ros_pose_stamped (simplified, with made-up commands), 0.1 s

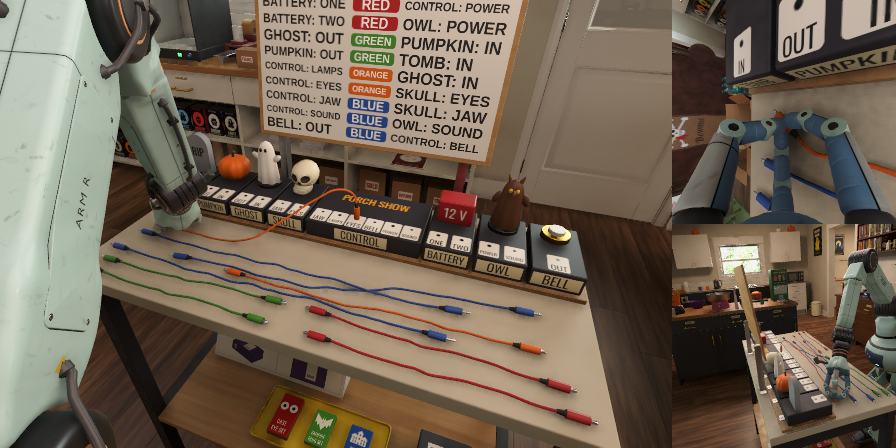R 504 374 16, 45 59 -67, -42 -52 -74, 2, tips 0 -6 141, 10 2 143, -10 2 143. Base. Camera -41 -224 491, 77 30 -56, 36 -93 0
pose: {position: {x: 0.5042, y: 0.3739, z: 0.0156}, orientation: {x: -0.861, y: 0.303, z: -0.126, w: 0.388}}
gripper: {position: 0.0018}
thumb: {thumb_x: 0.0000, thumb_y: -0.0059, thumb_z: 0.1408}
index: {index_x: 0.0099, index_y: 0.0025, index_z: 0.1429}
middle: {middle_x: -0.0103, middle_y: 0.0022, middle_z: 0.1429}
base: {forward: 0.0000, left: 0.0000, turn_left: 0.000}

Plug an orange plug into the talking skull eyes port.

pose: {position: {x: 0.5043, y: 0.3739, z: 0.0123}, orientation: {x: -0.861, y: 0.303, z: -0.126, w: 0.388}}
gripper: {position: 0.0000}
thumb: {thumb_x: 0.0000, thumb_y: -0.0002, thumb_z: 0.1375}
index: {index_x: -0.0071, index_y: -0.0037, index_z: 0.1327}
middle: {middle_x: 0.0065, middle_y: -0.0037, middle_z: 0.1328}
base: {forward: 0.0001, left: -0.0001, turn_left: 0.000}
